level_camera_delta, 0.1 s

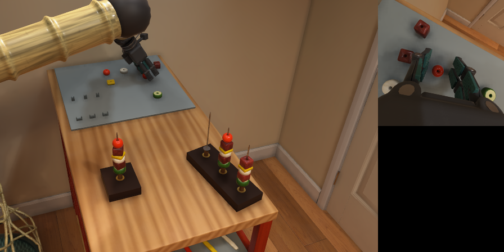R -125 764 1416, 43 86 28, 55 0 -84, 52. Base. Camera 803, 3 59 81, 100 -5 0

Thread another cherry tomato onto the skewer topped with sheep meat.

R499500501500500500472 B500500500
